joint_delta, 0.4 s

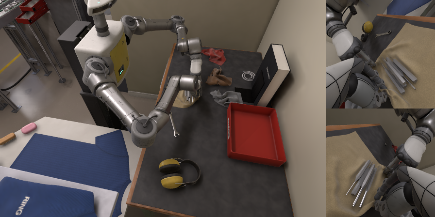R joints 67 54 -67 123 71 -51 -12, 588 -48 977, 31 0 -95, -1 100 0, 0, tips 18 47 132, 24 61 135, 6 59 133, -11 57 131. L joints 58 55 -57 126 69 -57 -14, 582 78 975, 32 1 -95, -2 100 1, 0, tips 18 -47 132, 24 -61 135, 6 -59 134, -11 -56 131. Torso joints 717. Base. Camera 561 -837 1820, -14 61 -78, 98 21 -1

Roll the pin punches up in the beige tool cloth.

R471511496556389499552500t500506498i499494498m500500500r500500500 L470510498557407501535500t500492497i499508497m500501500r500500500 B500500500
